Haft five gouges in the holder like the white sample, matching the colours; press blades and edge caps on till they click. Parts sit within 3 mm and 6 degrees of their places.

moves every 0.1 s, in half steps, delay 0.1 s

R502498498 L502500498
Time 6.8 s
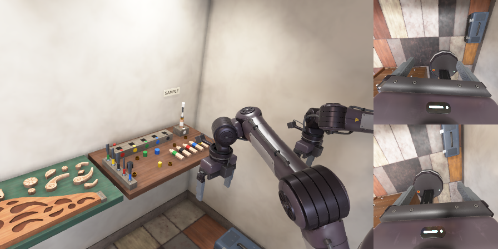C525 R620629440500600500580500560110e691567412 L534630403500600500580500560110e562569332

L502496498
R500492498e496494502 L502492498e500494506
R500484498e496486502 L502484498e498486504
R502478498e496478504 L500478498e498480504
R502474498e496474504 L500472498e500474506
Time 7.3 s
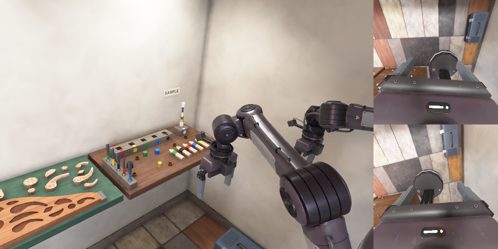C525 R620627440500600500580500560110e691565412 L534628403500600500580500560110e563567332

R502466498e496468504 L502466498e500468506
R502460498e496462502 L502460498e500462506
R500454498e494456498 L502454498e503458506
R500448498e490454495 L502448498e507458511
R502448498e490456495 L500448496e507458511
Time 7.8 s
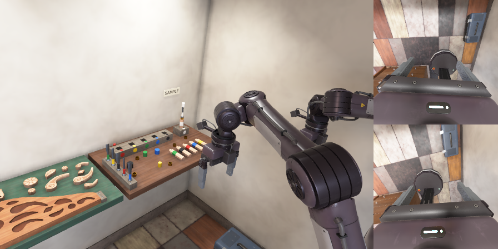C525 R620616440500600499580500560110e691555412 L534617403500600500580500560110e563558332

R502454498e494458500 L500456496e501460506
R500458498e496460502 L502458498e501460506
R500458498e496460502 L502458498e501460508
R502458498e496460502 L500458498e500462506
R502460498e496460504 L502460498e498462506
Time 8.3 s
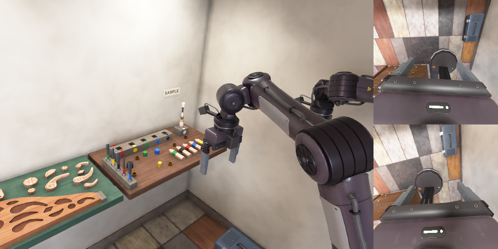C525 R620603440500600500580500560110e690543411 L534605403500600500580500560110e564546333

R502460498e496460504 L502460498e500462506
R502458498e494460501 L502458498e501462508
R500458496e494460501 L502458498e501462506
R500460496e496460504 L502460498e498462506
R502458498e496460502 L500458496e500460506
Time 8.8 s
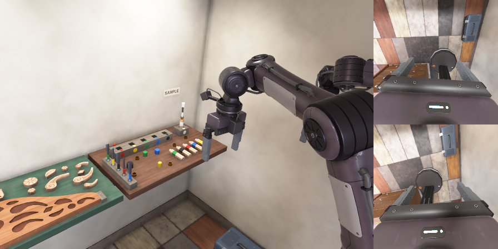C525 R620592440500600500580500560110e690532411 L534594403500600500580500560110e564535333

R502458498e496460502 L500458498e500462506
R502460498e496460502 L502460498e500462506
R502460498e496460504 L502462498e498462506
R500456498e494458501 L502456498e500460506
R500454498e494458500 L502454498e503458508
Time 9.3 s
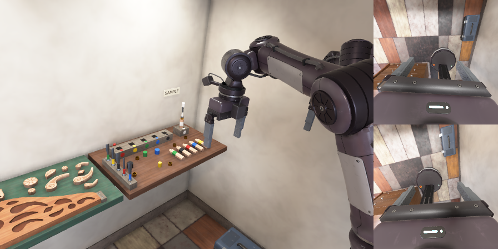C525 R620581440500600500580500560110e691521411 L534582403500600500580500560110e564523333

R502456498e494458501 L502456496e501460506
R502460496e496460504 L502460496e498462506
R502458496e496460504 L502458498e500462506
R502460498e496460504 L500460498e500462506
R500458498e494460501 L500458498e500462506
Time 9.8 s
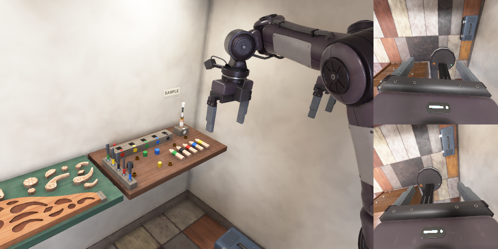C525 R620569440500600500580500560110e691509411 L534571403500600500580500560110e564512333

R500458498e492460501 L502458496e501460508
R502460498e496460504 L502460496e500462506
R502458498e494460501 L502458498e501462508
R502456498e494460500 L502458498e501462508
R502458498e494460501 L502460498e500462506
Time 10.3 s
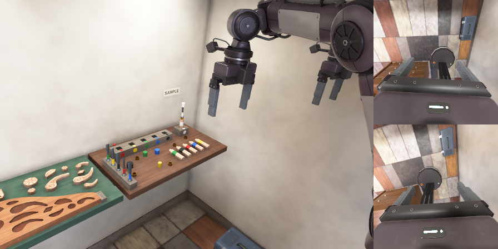C525 R620558440500600500580500560110e690498411 L534559403500600500580500560110e564500333

R502460496e496460504 L502458496e500462506
R500460496e496460504 L502458496e500462506
R502458498e494460501 L502458498e499462508
R502458498e494460501 L502460498e499462508
R502460498e494460503 L502460498e500462506
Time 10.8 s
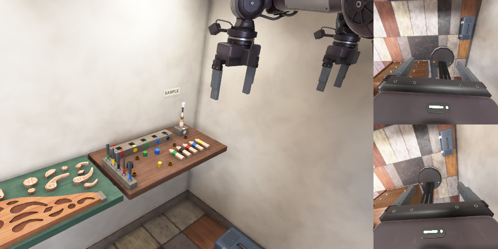C525 R620547440500600500580500560110e691487411 L534548403500600500580500560110e564489333

R502462498e496460504 L500462496e498462506
R502464496e498462506 L500464496e494462503
R500470496e499464510 L502470498e490466501
R500478498e497474508 L502478498e494474503
R502484498e494484503 L502484496e500486506
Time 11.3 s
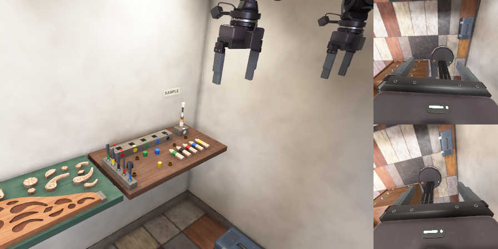C525 R620537440500600500580500560110e691476412 L534539403500600500580500560110e563478332

R502490498e494494501 L502490496e501496508
hold
L502498498
R502498496
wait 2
B501500500
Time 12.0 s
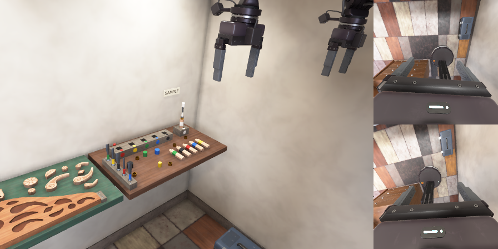C525 R620536440500600500580500560110e691474412 L534538403500600500580500560110e562476332

B503500502
B507499504
B511498506
B515498508
B519498509
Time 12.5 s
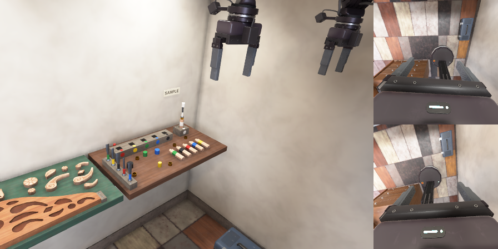C525 R617536442500600500579500562110e689474415 L531537404500600500579500562110e561476334

B522498511
B525497513
B528497515
B531497516
B534497518
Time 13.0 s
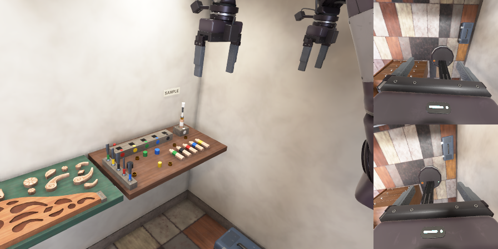C525 R604536453500600500576500565110e678474428 L521537410500600500576500565110e554476340

B537496520
B540496521
B542496522
B544495523
B546495524
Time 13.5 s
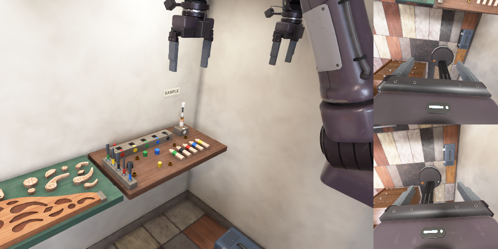C525 R583536467500600500570500571110e660474447 L503537418500600500570500571110e543476351

B548495524
B548495525
B549495526
B550496526
B551495526
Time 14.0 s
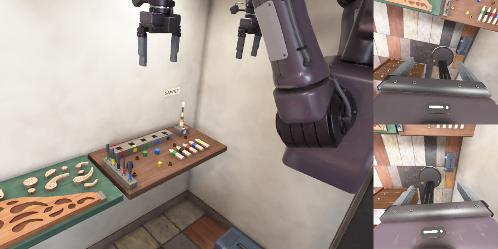C525 R556536483500600500563500578110e635474470 L482537426500600500563500578110e528476363

B552495527
B551495527
B551495526
B550495526
B549495526
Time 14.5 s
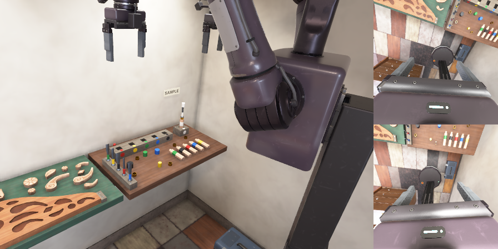C525 R526536496500600500555500584110e605474492 L457537433500600500555500584110e510476374

B548495525
B547495524
B545496524
B543496523
B540496521
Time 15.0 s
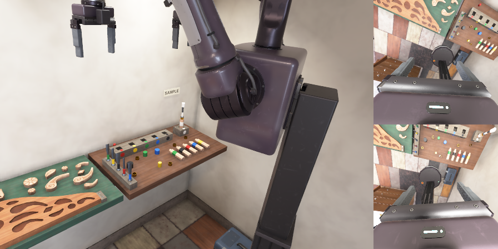C525 R497536506500600500547500588110e576474509 L435537436500600500547500588110e492476382

B538496520
B536496519
B533497517
B530497515
B527497514
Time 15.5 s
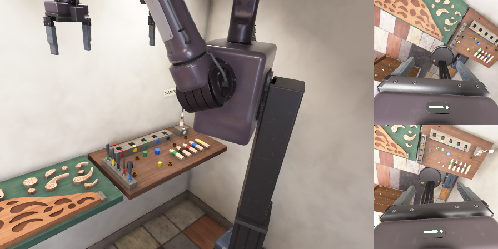C525 R474536511500600500540500592110e552474521 L417537437500600500540500592110e478476388

B524497513
B520498511
B516498508
B513498506
B509499505
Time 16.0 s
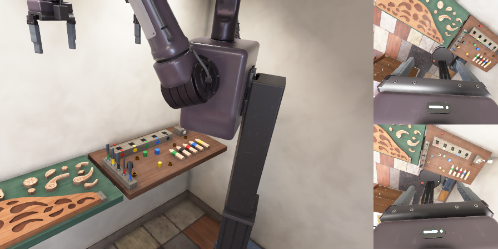C525 R460536513501600500536500593110e537474527 L407538437500600500536500593110e469476390

B506500503
hold
hold
hold
hold
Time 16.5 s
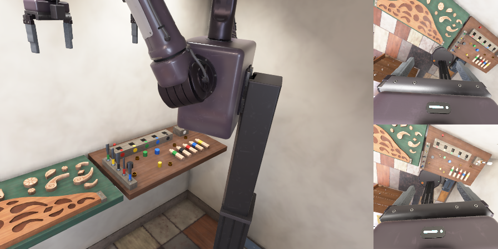C525 R458536513500600500536500593110e534474528 L405537437500600500536500593110e467476391

hold
hold
R496518504 L503516490e497502488
R491538509502502502500 L508534479e495504463
R483566517502502504500 L511556465e485514441
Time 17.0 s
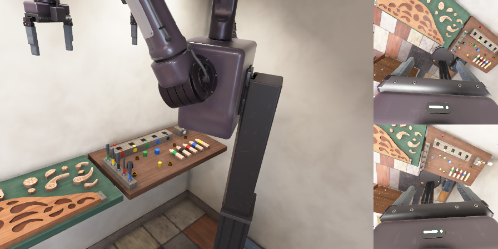C525 R457539514500600500536500593110e533474529 L405540435500600500536500593110e467476390

R474586522501502506500 L514574455
R470598528501504506500 L514586451
R470600528504504504500 L512590449
R470600528504504504500 L512590449
R472600528503504506460 L514588449e473552436
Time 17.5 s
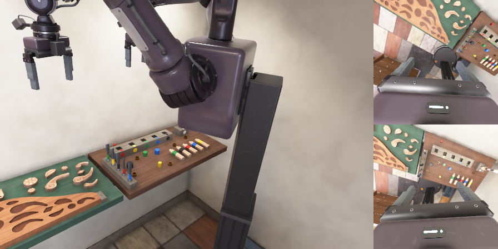C525 R449564521497600502539499592110e526484542 L408562423500600500536500593110e462483370

R474600528501502506460e456560543 L516588447e469566435
R474600528501502506460e454570544 L516588447
R471600530503504506460e455572538 L514586451e482560450
R469600530503504506460e457572533 L514580455e484562454
R469600530501504506460e459582531 L513562465
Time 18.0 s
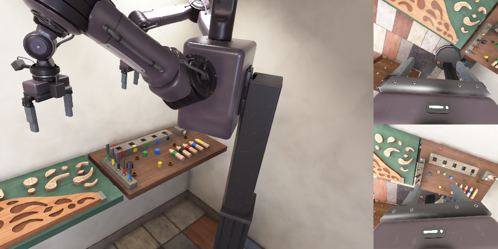C525 R441592529492600505542499591071e515500552 L411587409500600500536500593110e456500352

R471598530501504506468e464578523 L510540477
R473600530503502506500e465574515 L507518489
R473600530503502506500e467576511 L506504497
R471600530503504506500e469580507
R469600530501504506500
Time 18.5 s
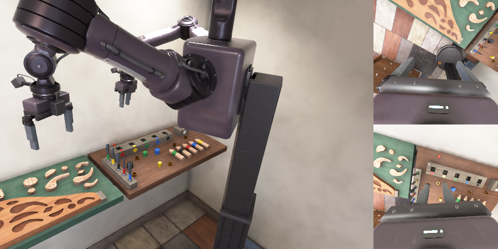C525 R432620537487599507545499589034e505521558 L412594405500600500536500593110e455506346

R469598530501502506500
R469598530503502506500e473568490
R470598528503504506500e471572486
R470598526501504506500 L502498500
R468598527501502506500e470576471
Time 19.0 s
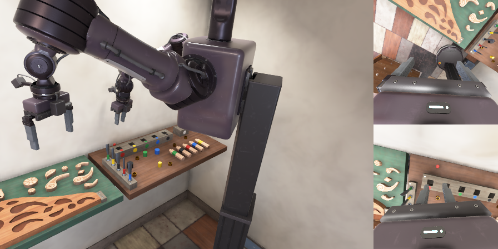C525 R423649545483598510548499588034e498540557 L412594405500600500536500593110e455507346

R470598528503502506500e473580466
R470596528503504506500e472576455
R470592526501502506500e468574445
R476570518501502506500e472558450
R483544511
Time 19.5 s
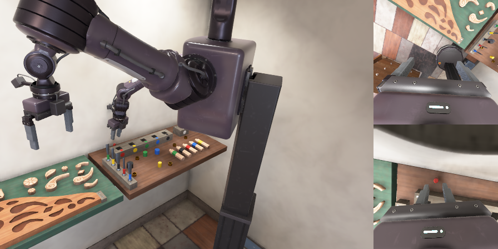C525 R415676553480597512551500586034e491561547 L412594405500600500536500593110e455507346

R492518505
hold
R502496500
R502496500500500502500
hold
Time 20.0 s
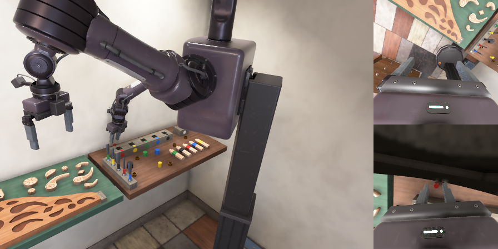C525 R413680554478597513551500586034e488566542 L412594405500600500536500593110e455507346

hold
hold
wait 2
L506498499
R506496499
L506496500
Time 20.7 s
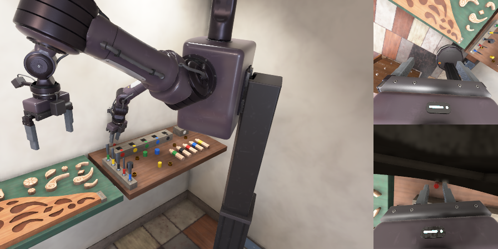C525 R413680554478597513551500586034e489566543 L413594405500600500536500593110e456507346

R504498500 L504496500
hold
hold
R504510500
R504522500
R504532500
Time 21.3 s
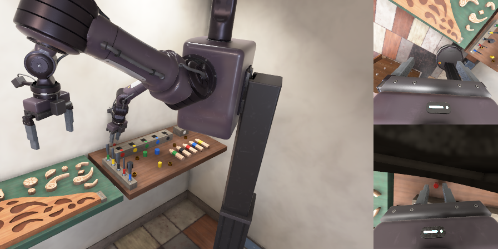C525 R414680554478597513551500586034e489566543 L413594405500600500536500593110e456507346

R504534500
R504532500
R504524500
R504512500
hold
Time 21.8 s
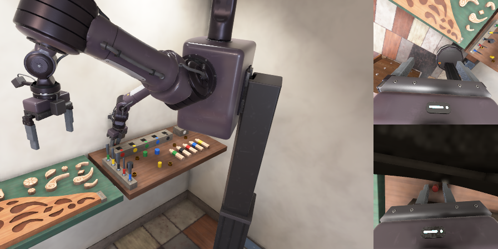C525 R414689554478597513551500586034e487574536 L413594405500600500536500593110e456507346

hold
R504498498500500500472
hold
hold
hold
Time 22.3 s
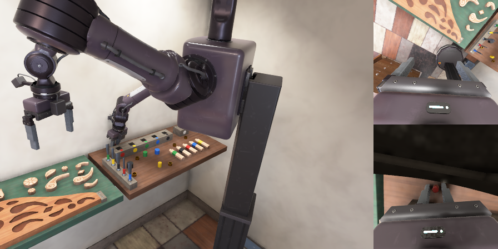C525 R414690554478597513551500586021e487575534 L413594405500600500536500593110e456507346

hold
R506496500
R506494500
R504482500
R506466499
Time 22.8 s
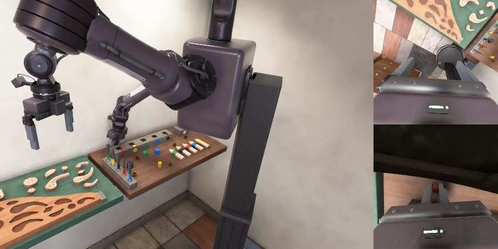C525 R414690554478597513551500586015e487574535 L413594405500600500536500593110e456507346

R517444491
R530430480e521438560
R545434466e527440556
R560450451e532456547
R571472438e533476537
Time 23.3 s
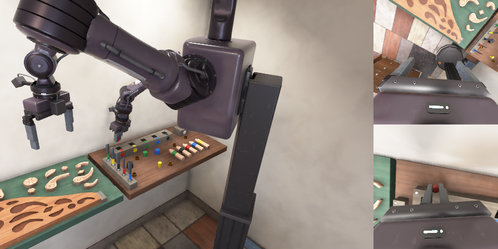C525 R421674548477597513551500586015e493561550 L413594405500600500536500593110e456507346

R574492432e526492524
R576508428e519504514 L502500500
R574516428e515514507
R574522430e522532506
R574526430e520538502
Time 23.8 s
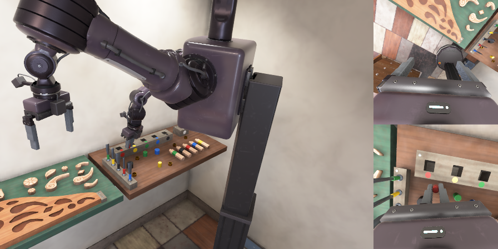C525 R441675529478597513551500586015e501558557 L413594405500600500536500593110e455507346

R572528434e510534495
R565530437e511538493
R550524450e515540493
R533514469
R517506485
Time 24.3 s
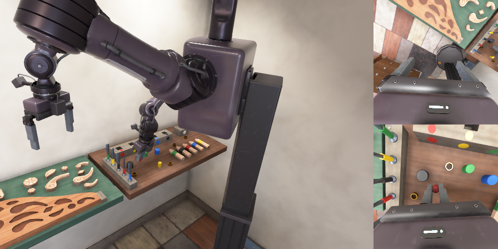C525 R457682514478597513552500586015e506568557 L413594405500600500536500593110e455507346

hold
R502500500
hold
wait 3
R502504500
R502510500
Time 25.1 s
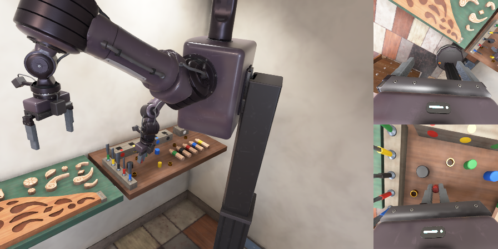C525 R458682512478597513551500586015e507570556 L413594405500600500536500593110e455507346

R502514500
R502516500
R502520502
R502520500
R502520500
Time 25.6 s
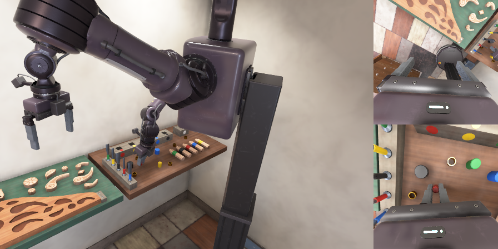C525 R458687512478597513551500586015e506572555 L413594405500600500536500593110e455507346

R502516500
R502508500
hold
hold
hold
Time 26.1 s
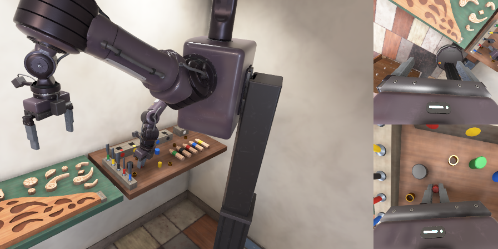C525 R458690512478597513551500586015e506574554 L413594405500600500536500593110e455507346

R502500502502500502519
hold
R504500500500500500500
hold
hold
hold
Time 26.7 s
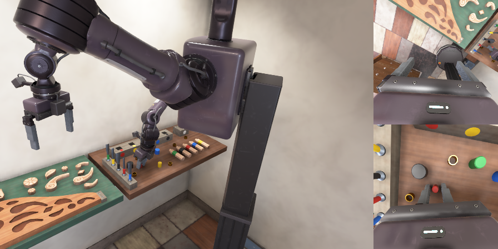C525 R458690512477596514551500586034e506574554 L413594405500600500536500593110e455507346

R502490498
R506476497
R510466497500490500500e501478512
R516460495500476500500e504466520
R522464500500460500500e514462525
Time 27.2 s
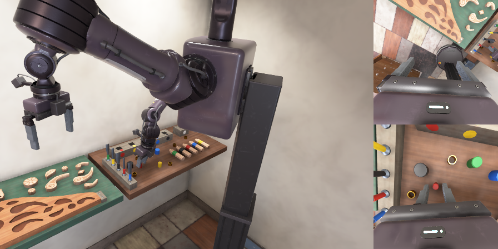C525 R459686512477596513549500587034e507571556 L413594405500600500536500593110e455507346

R525476508500446500500e522460528
R527486514500438500500e536468531
R530492521500436500500e550480530
R532496525500436500500e558486529
R530496529500438500500e550486522
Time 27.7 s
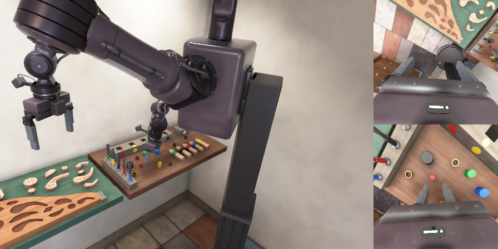C525 R466680514474597500501500600034e515562564 L413594405500600500536500593110e455507346

R532498527500436500500e551490518
R532498527500436500500e545488516
R534500529500436500500e539492511
R534498529500436500500e529490508
R536500527500436500500e526492506
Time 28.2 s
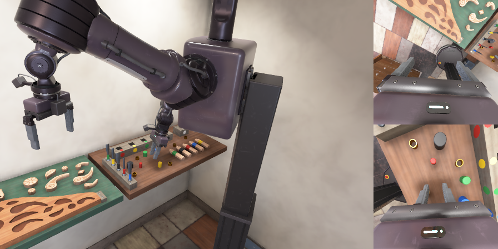C525 R474679522478596485444500583034e529559569 L413594405500600500536500593110e455507346

R536498529500436500500e522494504
R538500529500436500500
R536500531502436500500
R536498531502436500500e506494502
R538498531500436500500
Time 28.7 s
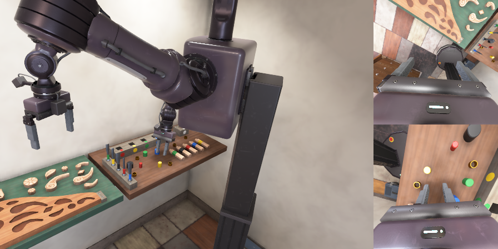C525 R483680530490596476407500536034e535556570 L413594405500600500536500593110e455506346

R538500531500436500500
R535500533500436500500
R534500531500436498500e494500500
R536498531500436498500
R536498531500438500500
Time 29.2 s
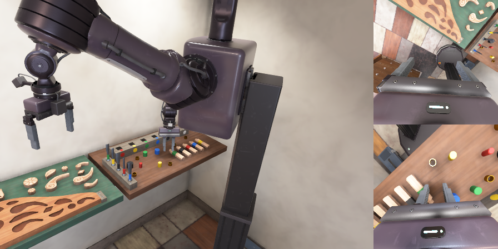C525 R493680539506596474403500476034e535555571 L413594405500600500536500593110e455507346

R532496531500440502500e496498500
R528496526502450500500e498504498
R521498518502466500500e496500500
R511500509500480500500e492500499
R504498504
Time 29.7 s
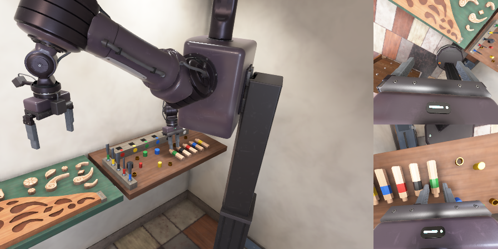C525 R501679547517597481426500433034e535554571 L413594405500600500536500593110e455506346

hold
hold
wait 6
R500500496
hold
R500498498
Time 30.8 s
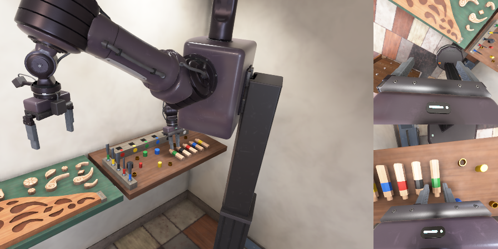C525 R501679547518597481428500431034e535554571 L413594405500600500536500593110e455507346

hold
hold
R502512500
R500526500
R500534500
R500536500
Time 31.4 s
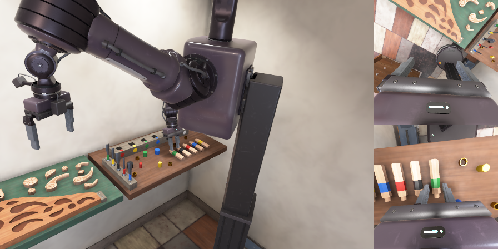C525 R500682547518596481428500431034e533556570 L413594405500600500536500593110e455507346

R502532500
R502526498
R502514498
hold
hold
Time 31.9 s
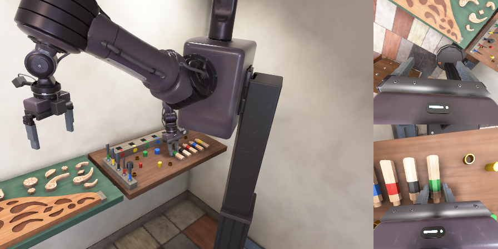C525 R500690548518596481428500431034e529561569 L413594405500600500536500593110e455507346

R500498498502500500478
hold
hold
hold
hold
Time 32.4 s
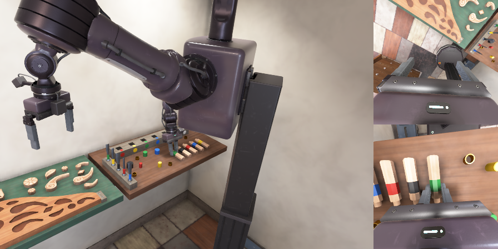C525 R500690548518597482428500431025e529561569 L413594405500600500536500593110e455507346

hold
R502496500
R502484500
R500470500500498502500
R492464505505496510500
R479462510512496519500e543480510
R471464512518494526500
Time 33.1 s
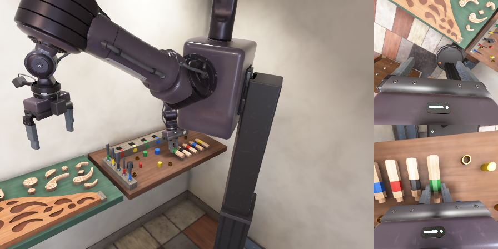C525 R499685548515597483429499430025e533557570 L413594405500600500536500593110e455507346

R467468513522494528500
R465470515522494530500
R463472515520492530500
R463472515520492530500
R463470513521492532500
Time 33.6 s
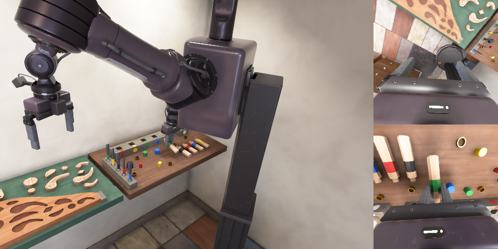C525 R490676552489599502434495425025e546553572 L413594405500600500536500593110e455506346

R463470513521492532500
R463470513520494530500
R463470511520494530500
R463470511521492532500
R461470513521492532500
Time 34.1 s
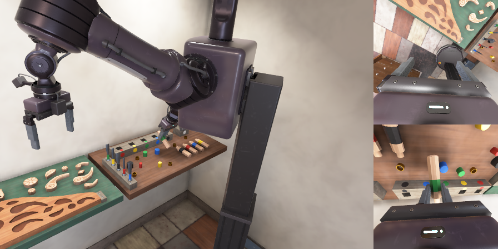C525 R479668556461590519442492419025e554551571 L413594405500600500536500593110e455506346

R463470511519492532500
R461470511519492532500
R461472511522494530500e490528497
R461474511522494530500
R465476513521492532500
